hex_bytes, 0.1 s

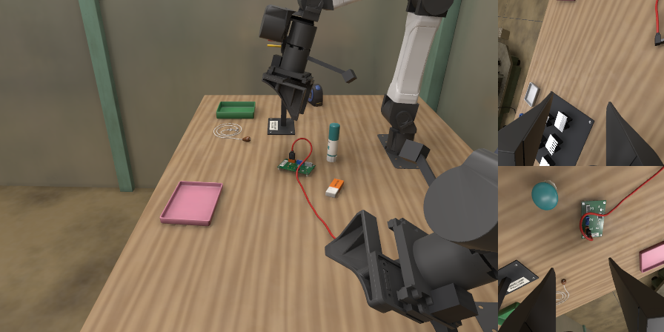R 112 331 861, -26 96 -9, -30 -17 -94, 75. L 120 322 345, -62 73 29, 78 61 11, 75. Camera 455, -1 48 88, 100 2 0

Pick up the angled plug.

80283184081A8A782C00083C81680C7AE8208C6000
